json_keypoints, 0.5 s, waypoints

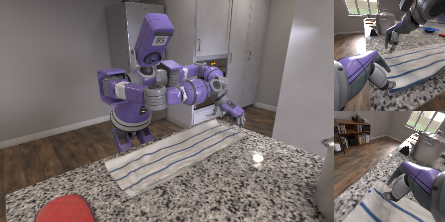R 539 225 67, -4 28 -96, 99 16 1, 18, tips 15 24 124, 15 70 125, 6 44 74, -10 40 66. L 388 277 64, -4 -56 -83, -100 8 0, 18, tips 15 -24 124, 15 -70 125, 6 -44 74, -10 -40 66. Camera 1047 -597 476, -74 57 -34, 62 79 -2
{"right": {"points": [544.3, 192.3, 181.8, 520.5, 222.2, 66.4, 558.3, 228.5, 66.6], "thumb": [14.7, 23.6, 124.4], "index": [15.4, 69.6, 125.5], "middle": [5.8, 44.2, 74.0], "ring": [-10.1, 40.2, 66.1]}, "left": {"points": [392.5, 343.5, 163.1, 368.6, 278.0, 63.6, 406.9, 275.1, 63.7], "thumb": [14.7, -23.7, 124.4], "index": [15.4, -70.0, 125.1], "middle": [6.5, -44.1, 73.9], "ring": [-10.1, -40.2, 65.9]}}

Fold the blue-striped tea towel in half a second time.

{"right": {"points": [544.6, 208.8, 177.9, 522.0, 239.9, 62.7, 559.8, 245.1, 63.0], "thumb": [14.9, 23.1, 124.4], "index": [14.7, 69.5, 125.5], "middle": [5.7, 44.0, 74.0], "ring": [-10.1, 40.2, 66.5]}, "left": {"points": [391.2, 345.1, 161.3, 367.3, 278.2, 62.7, 405.4, 275.4, 62.8], "thumb": [14.9, -23.3, 124.4], "index": [15.2, -69.5, 125.1], "middle": [6.5, -44.0, 73.9], "ring": [-10.1, -40.6, 65.9]}}
